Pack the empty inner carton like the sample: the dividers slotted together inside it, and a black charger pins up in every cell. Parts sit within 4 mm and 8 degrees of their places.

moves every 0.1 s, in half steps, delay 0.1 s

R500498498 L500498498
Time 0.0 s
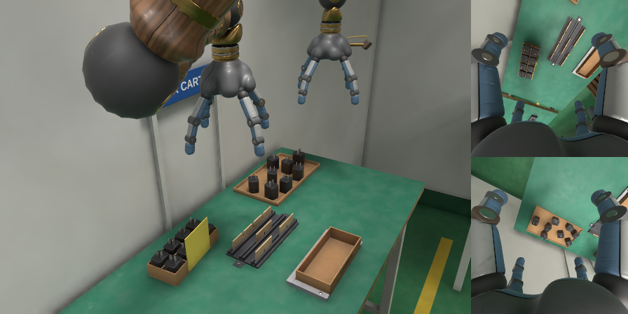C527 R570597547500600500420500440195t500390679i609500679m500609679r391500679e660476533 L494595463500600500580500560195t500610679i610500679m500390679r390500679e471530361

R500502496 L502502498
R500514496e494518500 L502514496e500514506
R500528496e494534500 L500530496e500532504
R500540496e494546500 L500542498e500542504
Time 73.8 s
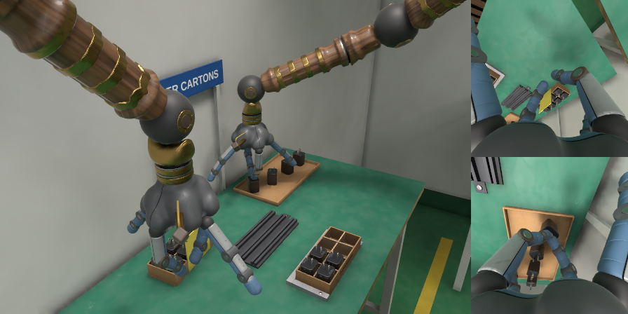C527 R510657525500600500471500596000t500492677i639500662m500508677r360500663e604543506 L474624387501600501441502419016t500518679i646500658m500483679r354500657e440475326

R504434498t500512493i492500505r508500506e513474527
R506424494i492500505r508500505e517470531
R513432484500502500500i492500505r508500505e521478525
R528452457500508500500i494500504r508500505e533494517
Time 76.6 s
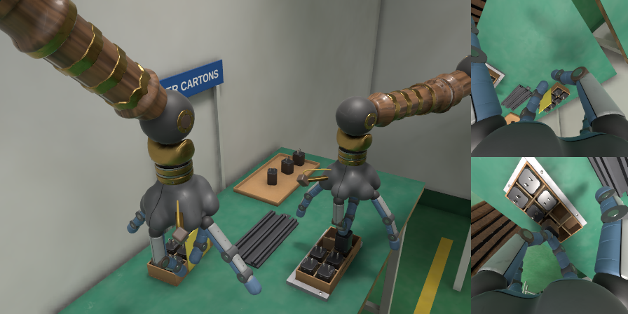C527 R561647438500600500559500581000t500492678i616500677m500508677r385500677e652572488 L474624387501600501441502419016t500518679i646500658m500483679r354500657e440475326

R500530498500498500500
R500534500
R502532500
R504524500500500502500
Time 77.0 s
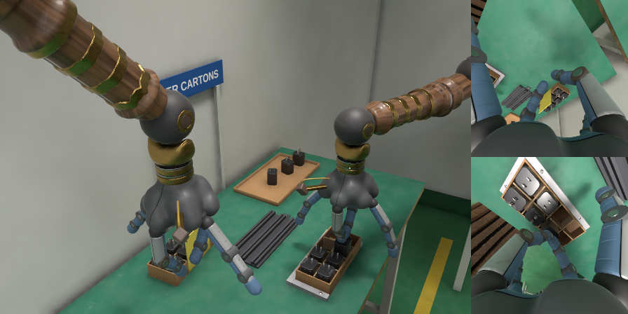C527 R560653438501600500558500582000t500492678i616500677m500508677r385500677e651573487 L474624387501600501441502419016t500518679i646500658m500483679r354500657e440475326

R504516500
hold
Rt500513492m501484490
hold
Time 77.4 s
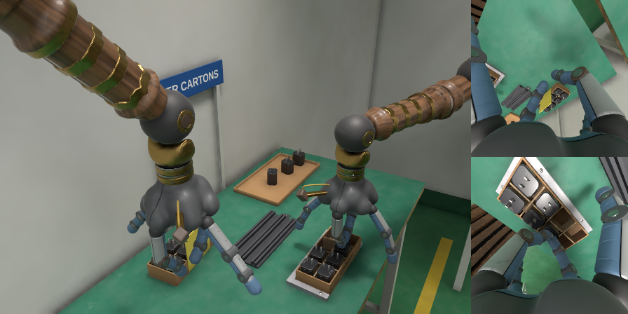C527 R560656438500600500558500582000t500492678i616500677m500508677r385500677e652573486 L475624387501600501441502419016t500518679i646500658m500483679r354500657e440475326

hold
R502502500t500506496m500491495
R502506500t500499500m500499500
Rt500499500m500501500
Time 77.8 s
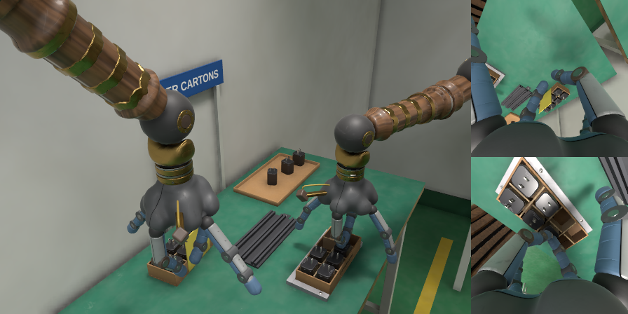C527 R560657438500600500558500582000t500492678i616500677m500509678r385500677e652573486 L474624387501600501441502419016t500518679i646500658m500483679r354500657e440475326

Rt500499500m500501500
R504498500t500499499m500502499
R504494500t500497500i502500499m500503500r498500499
R502474502500496500500t500493500i514500493m500507500r486500493e493490514
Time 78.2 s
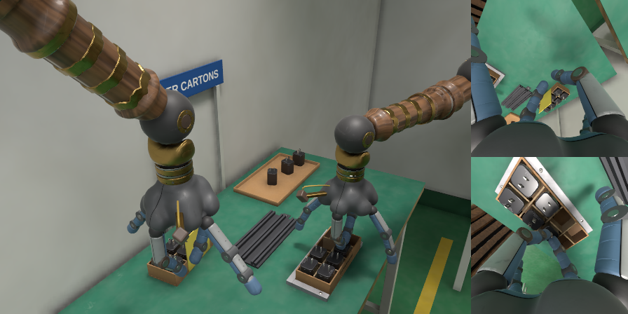C527 R560657438500600500558500582002t500489678i616500677m500511678r385500677e652573486 L474624387501600501441502419016t500518679i646500658m500483679r354500657e440475326

R500454512500492500500t500493501i521500489r483500491
R494458540500484500500i520500488r479500488
R491476568500478500500i514500490m500502501r486500491
R489490590500474500500i505500496r488500491
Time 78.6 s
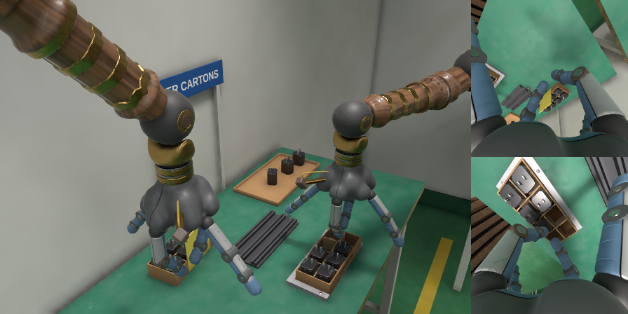C527 R559649444500600500550500586015t500482679i637500666m500517678r364500666e651570491 L474624386501600501441502419016t500518679i646500658m500483679r354500657e440475326

R486496600500472500500i505500496r493500494e496452556
R486498602500470500500i505500496r495500495e492448558
R486498600500468500500i505500496r497500497e492450554
R486498600500468502500i505500496e492450548
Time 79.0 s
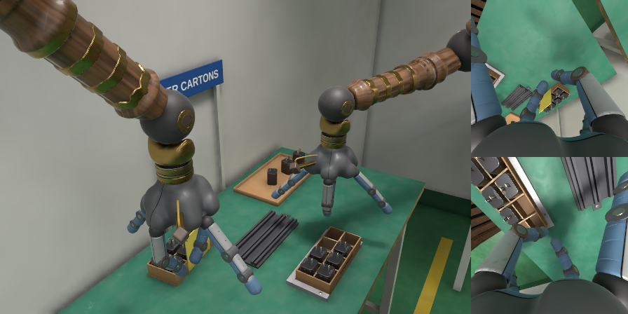C527 R556649465500600500530500595016t500482679i642500661m500518679r356500659e651560502 L474624387501600501441502419016t500518679i646500658m500483679r354500657e440475326

R486498602500468502500e490448546
R486500602500466500500e486450542
R486500600500466500500i502500498e485452537
R486498602500466502500e485452535
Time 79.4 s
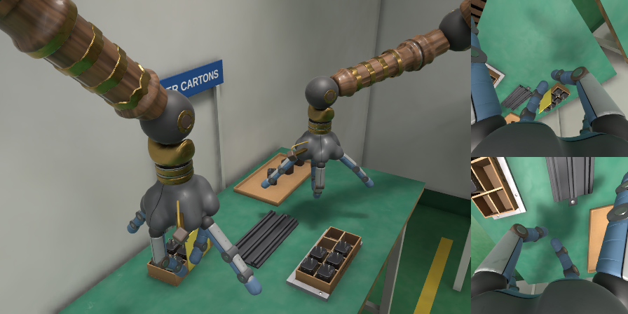C527 R552649488500600500504500600016t500482679i644500659m500517679r355500658e649548513 L474624387501600501441502419016t500518679i646500658m500483679r354500657e440475326

R486498602500464502500e483456531
R486498602500464500500e479460525
R486498602502466500500e475462523
R486498600502466502500e473466519
